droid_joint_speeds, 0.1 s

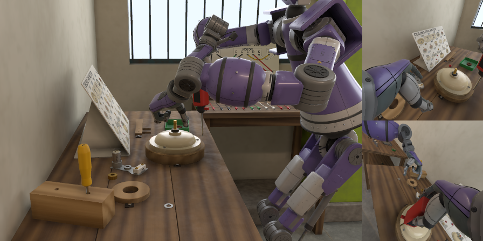R joints 99 29 -72 126 -124 79 -122, 413 57 254, -2 12 -99, 80 60 5, 36, tips 18 13 124, 28 62 126, 7 66 124, -10 43 55. L joints 71 61 -44 86 106 -66 -9, 517 259 187, -25 -43 -87, -88 48 1, 48, tips 15 -4 124, 15 -89 125, 6 -43 74, -10 -40 66. Torso joints 457. Base. Camera 575 1307 509, -8 -95 -29, -100 8 1

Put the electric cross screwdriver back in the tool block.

[0.00, -0.02, -0.01, -0.04, 0.00, -0.01, -0.02, 0.79, 0.000, 0.000, 0.000, 0.000, 0.000, 0.000, 0.000, 0.000, 0.000, 0.000, 0.000, 0.000, 0.01, -0.03, 0.00, -0.06, 0.00, -0.02, -0.03, 0.51, 0.000, 0.000, 0.000, 0.000, 0.000, 0.000, 0.000, 0.000, 0.000, 0.000, 0.000, 0.000, 0.000, 0.029, 0.014, 0.14]
